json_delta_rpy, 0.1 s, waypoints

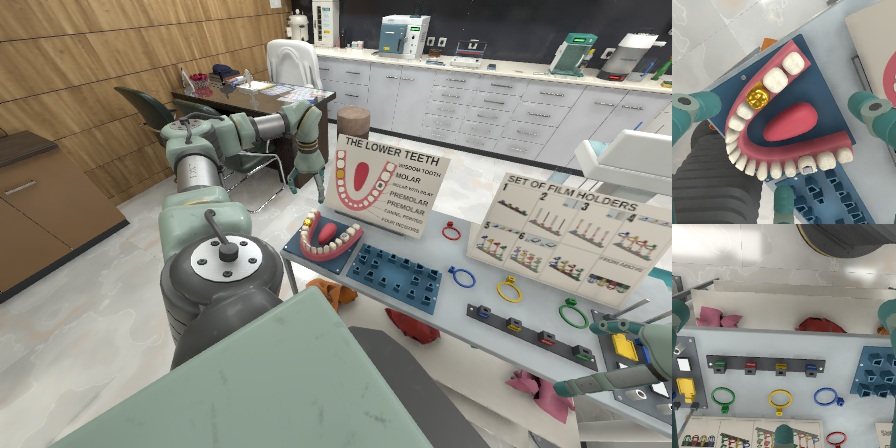R 436 -120 256, 0 0 -100, 0 100 0, 142, tips 0 -82 147, 71 41 147, -71 41 147. L 363 618 173, 0 0 -100, 90 44 0, 103, tips 0 60 146, 51 -30 146, -52 -30 147. Base. Head 54 46. Camera 72 68 646, 40 56 -72, 81 -58 0

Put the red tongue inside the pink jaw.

{"done": true}
